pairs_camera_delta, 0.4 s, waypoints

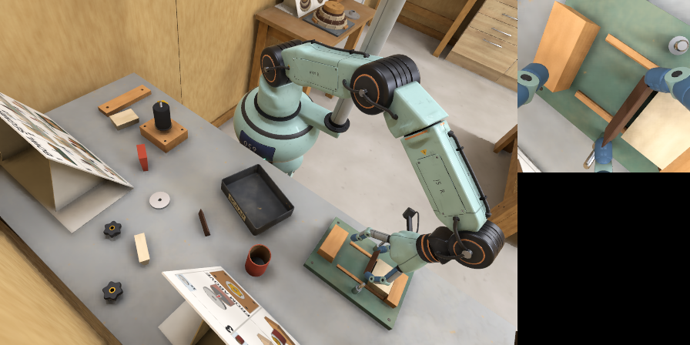R 286 212 759, -47 32 82, 65 76 7, 88, tips 0 -59 147, 43 22 146, -42 24 146. Base. Camera 1609, 16 -61 -77

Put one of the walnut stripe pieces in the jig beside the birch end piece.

position x=+1 y=+22 z=+21 rotation rx=-0.8 ry=+0.8 rz=+0.1 grip=-15 thumb thumb_x=+0 thumb_y=+0 thumb_z=+0 index index_x=-16 index_y=-2 index_z=-2 middle middle_x=+16 middle_y=-2 middle_z=-2 | base forward=+0 left=+0 turn_left=+0.0
